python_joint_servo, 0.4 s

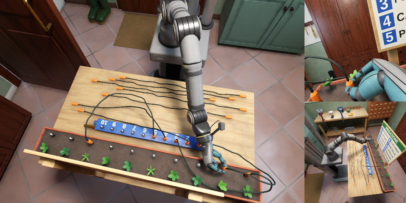R joints -17 56 5 81 -16 -29 78, 667 290 132, 34 83 -44, 94 -34 7, 3, tips 14 28 104, 14 48 106, 6 38 53. Torso joints 578. Base. Camera 780 77 892, -40 -12 -91, -20 98 -4
arm.servo_j([-0.294, 0.974, 0.083, 1.412, -0.280, -0.501, 1.355])
arm.gripper.move(0.003)
arm.move_thumb(0.014, 0.028, 0.104)
arm.move_index(0.014, 0.048, 0.106)
arm.move_middle(0.006, 0.038, 0.053)
torso.move(0.578)
base.move(0.000, 0.000, 0.000)

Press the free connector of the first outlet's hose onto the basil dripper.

arm.servo_j([-0.367, 1.043, -0.007, 1.410, -0.192, -0.649, 1.277])
arm.gripper.move(0.000)
arm.move_thumb(0.016, 0.059, 0.088)
arm.move_index(0.020, 0.017, 0.087)
torso.move(0.577)
